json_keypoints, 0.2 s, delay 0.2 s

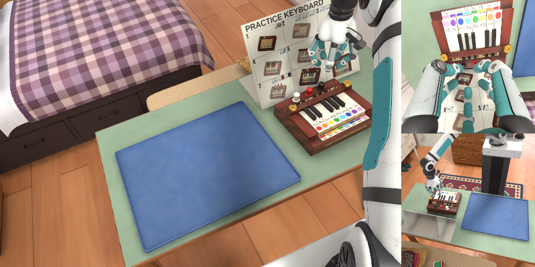R 631 -368 205, 0 0 -100, 85 52 0, 45, tips 0 -30 146, 29 -10 146, 18 25 146, -18 24 146, -28 -10 146. Base. Camera 46 195 826, 63 -14 -77, -36 -92 -13
{"arm": {"points": [631.4, -367.7, 325.4, 603.8, -384.7, 205.4, 659.1, -351.0, 205.4], "thumb": [0.0, -30.3, 146.3], "index": [29.3, -9.7, 146.5], "middle": [17.8, 24.6, 146.3], "ring": [-18.1, 24.4, 146.4], "little": [-28.3, -9.5, 146.1]}, "base": [0.0, 0.0, 0.000]}

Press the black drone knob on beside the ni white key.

{"done": true}
